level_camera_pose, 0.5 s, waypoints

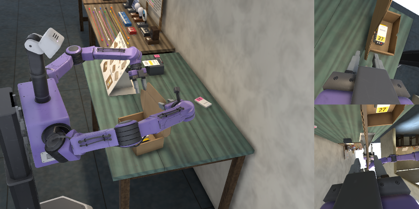R 106 954 1320, -40 42 81, -87 10 -48, 41. L -19 1036 1549, 26 83 -49, -85 -4 -52, 40. Base. Camera 1229, 4 59 81, 100 -7 0
R527738580460542581413510452041 L495759637526583451415496448040 B500500500

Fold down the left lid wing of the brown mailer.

R527738580460542582413510452001 L495759637526583451415496448000
